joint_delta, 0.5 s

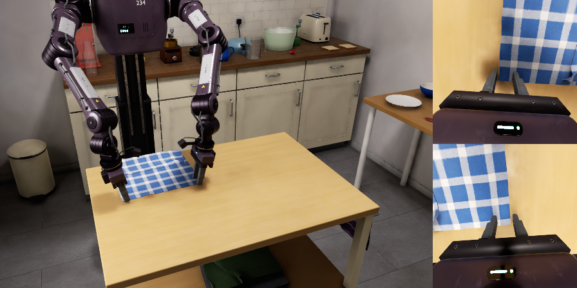R joints 73 16 -122 43 -43 22 39, 591 -167 837, 1 21 -98, 100 1 2, 34. L joints 73 8 -124 42 -43 21 46, 586 98 836, 1 -21 -98, -100 -1 -1, 34. Torso joints 878. Base. Camera 1693 -272 1597, -82 33 -47, 37 93 0

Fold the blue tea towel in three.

R490490496478504508497500 L493492496482502508497500 B500500500
